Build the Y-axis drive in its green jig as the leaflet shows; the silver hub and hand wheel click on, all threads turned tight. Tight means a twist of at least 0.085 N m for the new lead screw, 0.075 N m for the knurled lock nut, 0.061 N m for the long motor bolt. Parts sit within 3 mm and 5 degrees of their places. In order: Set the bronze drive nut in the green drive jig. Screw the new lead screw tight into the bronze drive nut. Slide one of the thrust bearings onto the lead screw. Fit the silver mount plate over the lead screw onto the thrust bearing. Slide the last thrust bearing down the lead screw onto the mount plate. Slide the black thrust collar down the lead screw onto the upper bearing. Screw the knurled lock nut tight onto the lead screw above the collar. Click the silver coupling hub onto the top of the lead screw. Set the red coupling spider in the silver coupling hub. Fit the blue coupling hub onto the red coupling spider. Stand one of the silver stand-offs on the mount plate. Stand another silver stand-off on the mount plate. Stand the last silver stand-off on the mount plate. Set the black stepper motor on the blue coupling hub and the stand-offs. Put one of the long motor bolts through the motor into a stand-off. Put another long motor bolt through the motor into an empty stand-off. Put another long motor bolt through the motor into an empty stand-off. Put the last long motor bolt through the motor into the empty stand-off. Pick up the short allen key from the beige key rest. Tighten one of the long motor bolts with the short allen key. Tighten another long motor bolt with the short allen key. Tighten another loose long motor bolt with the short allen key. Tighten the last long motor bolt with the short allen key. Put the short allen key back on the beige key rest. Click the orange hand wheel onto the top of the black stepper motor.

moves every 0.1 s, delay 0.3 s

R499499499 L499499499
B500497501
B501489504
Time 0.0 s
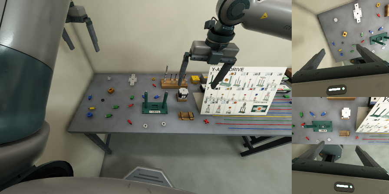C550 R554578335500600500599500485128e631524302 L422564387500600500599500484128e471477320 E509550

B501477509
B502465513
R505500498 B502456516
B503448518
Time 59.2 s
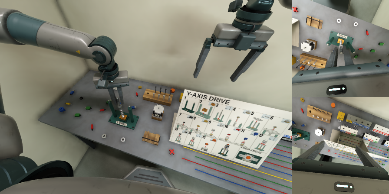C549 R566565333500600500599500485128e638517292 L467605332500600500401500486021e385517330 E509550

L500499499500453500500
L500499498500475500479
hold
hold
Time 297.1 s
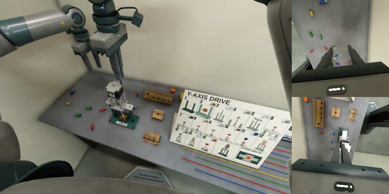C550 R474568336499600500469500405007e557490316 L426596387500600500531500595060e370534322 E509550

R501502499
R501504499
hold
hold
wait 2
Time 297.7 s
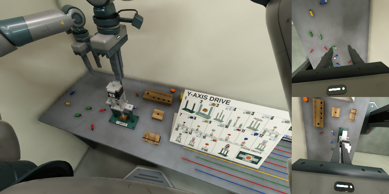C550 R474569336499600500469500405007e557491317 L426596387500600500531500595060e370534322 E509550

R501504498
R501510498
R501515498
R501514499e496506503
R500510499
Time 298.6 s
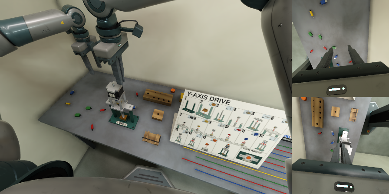C550 R474575336499600500469500405007e557493318 L426596386500600500531500595060e370534322 E509550

R501499499500500500509
hold
hold
R501497498
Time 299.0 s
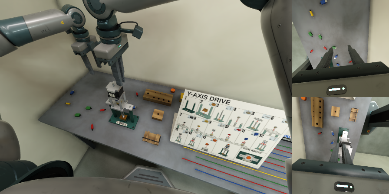C550 R474575336499600500469500405013e557493318 L426596387500600500531500595060e370534322 E509550

R501491498
R502482498
R506474493
R513470486500500500504
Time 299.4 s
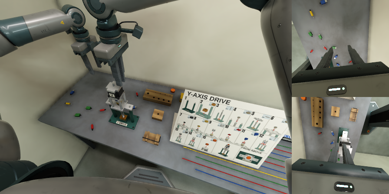C550 R474575336499600500469500405016e557493318 L426596387500600500531500595060e370534322 E509550

R524478472
R535492461
R538515457
R536534460
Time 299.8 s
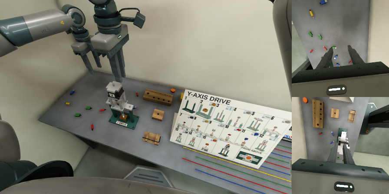C550 R476567334499600500469500405020e559489316 L426596386500600500531500595060e370534322 E509550

R530552466e519511506
R525563471
R522569474
R521570475
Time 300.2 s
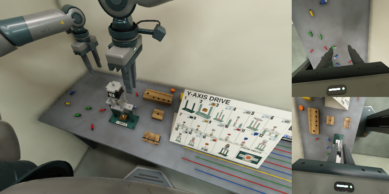C549 R488573320499600501469501405020e570486313 L426596387500600500531500595060e370534323 E509550

R521570476
R521569476500500499500e491530517
R521569476
R520569476
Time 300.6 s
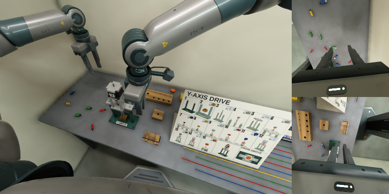C550 R496597312499600500469500405020e573493317 L426596387500600500531500595060e370534322 E509550

R518567478
R516563481
R511550487e493540514
R506535492e493529509
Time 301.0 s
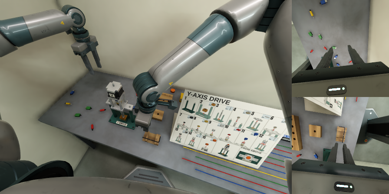C550 R502618305500600500469500405020e570504323 L426596387500600500531500595060e370534322 E509550

R502518497
hold
R501501499
hold
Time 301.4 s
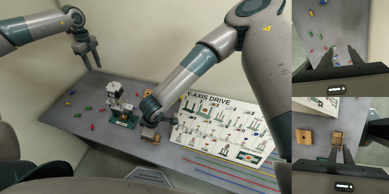C550 R506638300500600500469500405020e567518328 L426596387500600500531500595060e370534322 E509550

hold
R501507498
R501515498
R501520498
R501519499
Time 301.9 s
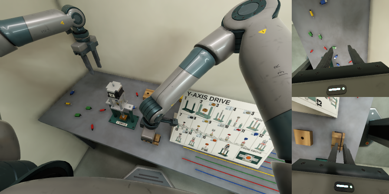C550 R506639300500600500469500405020e566520329 L426596387500600500531500595060e370534322 E509550

R501513498
hold
hold
R500500499
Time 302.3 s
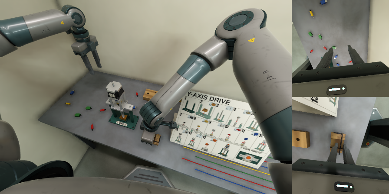C550 R506646299500600500469500405020e566526330 L426596387500600500531500595060e370534322 E509550

hold
R500500499500500500480
R501499499
R501499499
hold
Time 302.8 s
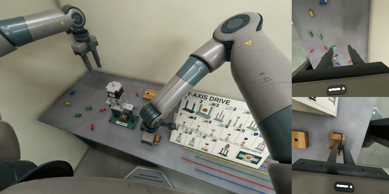C550 R506647299500600500469500405020e565528331 L426596387500600500531500595060e370534322 E509550

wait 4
R500500499
hold
hold
hold
R500491499e502490499 L505493494501501500462
R500482500500501501500e503482496 L511485489501502499500
R499471501498504502500 L521471479502504499500
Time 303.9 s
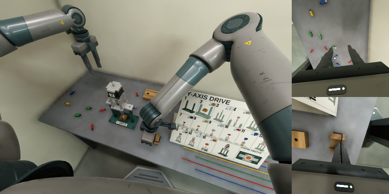C550 R506647299500600500469500405003e565528331 L426596387500600500531500595060e370534322 E509550

R499463502496508504500 L529459470503506498500
R496454506491517507500 L537449463504507497500
R493446510485526510500 L540445459503507497500e503476497
R490438515480534511500 L541444458503508497500e507472499
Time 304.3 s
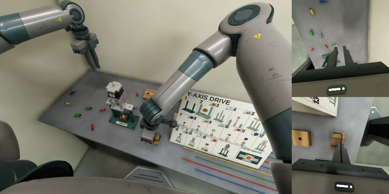C550 R505640300499600499467499406003e567523330 L430590382501600501534498594022e370532321 E509550

R489432517476538511500 L542443458503508497500
R488429518473539510500 L541443458503508497500
R488427518470538508500 L541443457503508497500
R488427518468537506500 L541443457503509497500
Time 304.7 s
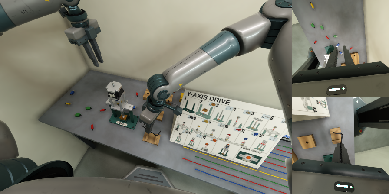C550 R503622304485598484440478423003e583515325 L443572369505600506542493590022e370524320 E509550

R488426518466535504500 L542443457503509498500e523463503
R489426518464533501500 L542443457504508498500e526460502
R489425518462532499500 L542443457504508498500e528459501
R489424519460529497500 L542443457504508497500e530460500
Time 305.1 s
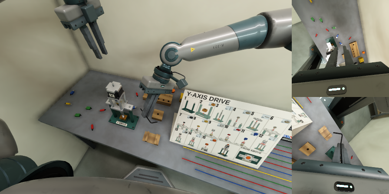C550 R498597311465586463418453469003e601516319 L457553355509599510551487585022e374514321 E509550

R489424519458527496500 L541443457503508497500e532460498
R490424520457524495500 L540444458503508498500e533459496
R491425520456521493500 L539448460504508498500e534461494
R492430519458517492500 L534459467504507498500
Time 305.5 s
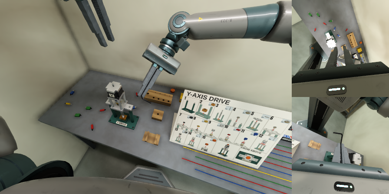C550 R495574317450568447415450517003e605516318 L469535342512598514557482580022e383500320 E509550

R492438516462514493500 L527474475503506498500
R493453512471509494500 L519492486502504498500
R495468508480506496500 L512506494502503499500
R497483504488502497500 L506509499
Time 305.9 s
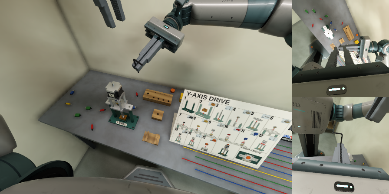C549 R491548325437542434423476559003e602515319 L482518329515597517564477573022e394485318 E509550

hold
L501501498500501500500
R501500498500500500500
R501500498
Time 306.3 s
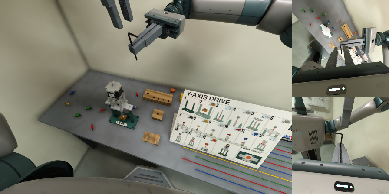C550 R490535329433526430428500569003e600514319 L487517326517597519566474570022e398483319 E509550

hold
hold
hold
L500500499
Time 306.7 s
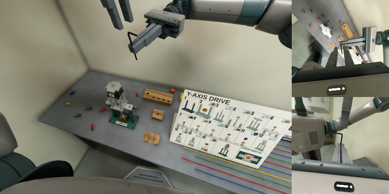C550 R490535329433525430428500569003e599514320 L487517326517597519567474570022e398484319 E509550

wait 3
L502505501
L504512503500500499500
L506521506
L506525507
L506525505e500511509
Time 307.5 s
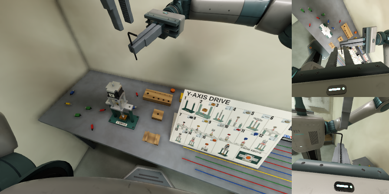C549 R490535329433526430428500569003e599514320 L488519326518597519567474570022e398484319 E509550

L505521503e500509507
L504514501e500506504
Le500504503
hold
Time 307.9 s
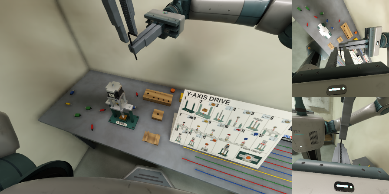C550 R490535329433526430428500569003e599514320 L489526329518597519567474570022e397488322 E509550

hold
hold
L500499499501500500478
hold
hold
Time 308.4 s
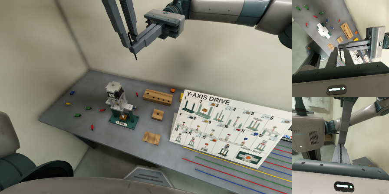C550 R490535328433526430428500569003e599514320 L490530329518597519567474570022e397489323 E509550

hold
hold
hold
R500499498500500500537
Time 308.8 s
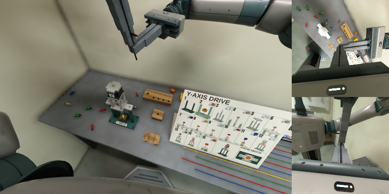C550 R490535329433526430428500569003e599514320 L490530329518596519567474570003e397489323 E509550

hold
hold
hold
R504498501 L501499498
R508497507
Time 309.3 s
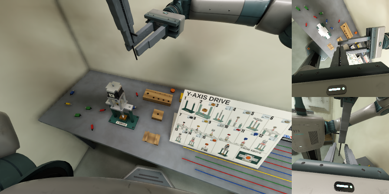C550 R490535328433526430428500569040e599514320 L490530329518596519567473569003e397489323 E509550

R517493516
R526490525e498501501
R529488528
R525490524
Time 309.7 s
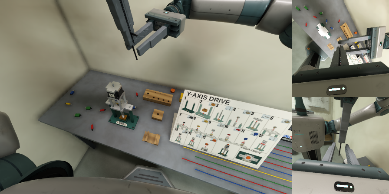C550 R491535329433526430428500569040e599514320 L490530329518596519567473569003e397489323 E509550

R517493516
R509496507
hold
hold
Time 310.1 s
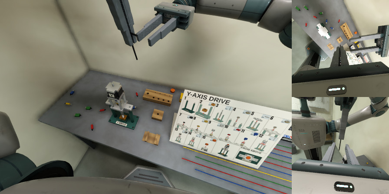C550 R499531338433526430428500569040e599514320 L490530329518596519567473569003e397489323 E509550

hold
hold
L497499500498493499500
L493500502496484498500
L487500504492469496500
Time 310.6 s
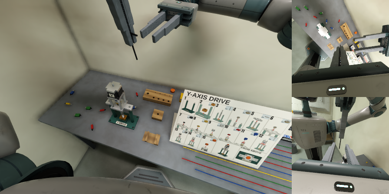C550 R501531341433526430428500569040e599515320 L490530329518596519567473569003e397489323 E509550

L482501506489455495500
L479503507488445494500e485494486
L478505507488440494500e485493484
L479508507488439495500e486493485
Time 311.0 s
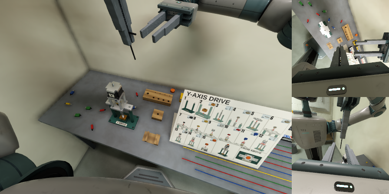C550 R501531341433526430428500569040e599515320 L488530330517597518554475581003e395489321 E509550

L479510507488438496500e488494487
L481513507489438497500e490494488
L482515506490437497500e492495489
L483517505491437498500e493495489
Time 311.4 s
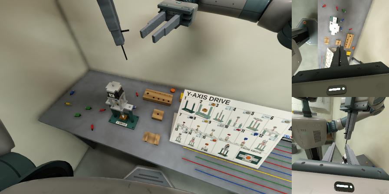C550 R501531341433526430428500569040e599515320 L481532333513598513488488599003e390487316 E509550

L483518505492437499500e495494490
L484519505492437500500e497493491
L484520505493436500500e498493492
L484520504494436501500e499493492
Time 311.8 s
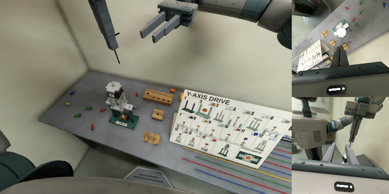C550 R501531341433526430428500569040e599515320 L474537336509599509423501564003e386484311 E509550

L485520504495437502500e501492493
L487518503495443502500e503492494
L490517503496451502500
L493518502498467502500
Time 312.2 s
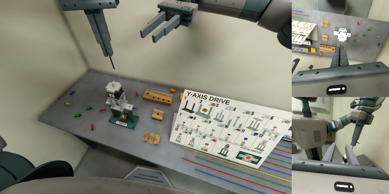C550 R501531341433526430428500569040e599515320 L469544338505600504400505503003e385482308 E509550

L495522501499482501500
L497533500
L498543499500498500500
L500541499
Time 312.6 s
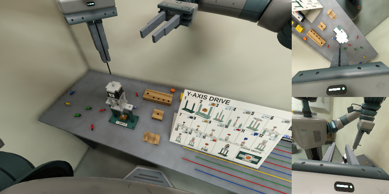C550 R501531341433526430428500569040e599515320 L464551340501600500422501438003e385479306 E509550

L501532499e502509511
L501518499e503505507
L501509498
hold
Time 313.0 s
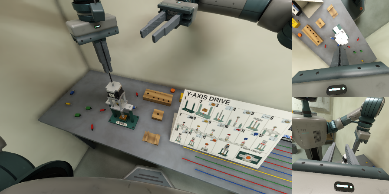C550 R501531341433526430428500569040e599515320 L463564340500600500426500433003e385484309 E509550

hold
hold
L499502498
L499504498
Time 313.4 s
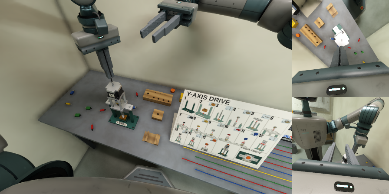C550 R501531341433526430428500569040e599515320 L463569340500600500426500433003e385485311 E509550

L499504498
hold
L500501499
L501501499
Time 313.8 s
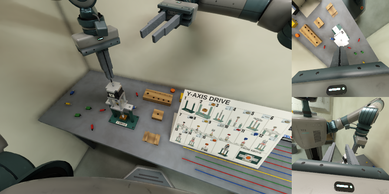C550 R501531341433526430428500569040e599515320 L463570340500600500426500433003e384485311 E509550

L501502499
L501503499
hold
hold
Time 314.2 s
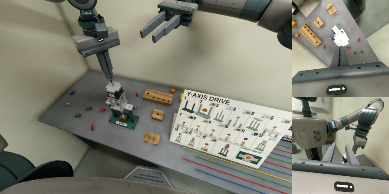C550 R501531341433526430428500569040e599515320 L463571340500600500426500433003e384486311 E509550

hold
L500500498500524500500
L500500498501548500500e496516510
L499500499500566500500
